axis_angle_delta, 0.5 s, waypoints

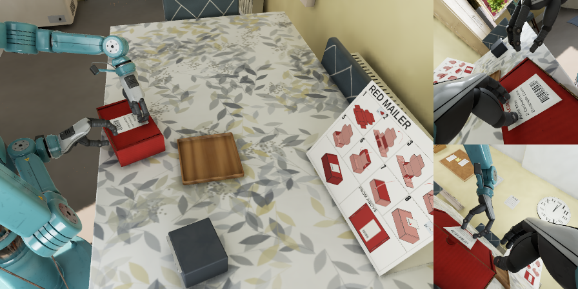R 397 -86 121, 75 -13 -65, 64 -12 76, 30, tips 15 24 124, 21 69 125, 4 69 125. L 527 -16 88, 0 -1 -100, 5 100 -1, 32, tips 16 -24 124, 21 -71 125, 4 -70 125. Base. Camera 197 -862 831, 43 55 -71, 78 -62 -1

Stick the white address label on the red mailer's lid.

right position: -0.8 -8.3 1.7; rotation: 0.16 0.98 -0.09 4.4; gripper: 3.0; thumb: 0.0 0.0 0.0; index: 0.0 0.0 0.0; middle: 0.0 0.0 0.0
left position: -3.5 0.8 -0.2; rotation: 0.87 -0.25 0.41 0.2; gripper: 3.5; thumb: -0.1 0.1 0.0; index: 0.0 0.0 0.0; middle: -0.1 -0.3 0.1
base: 0.0 0.0 0.0
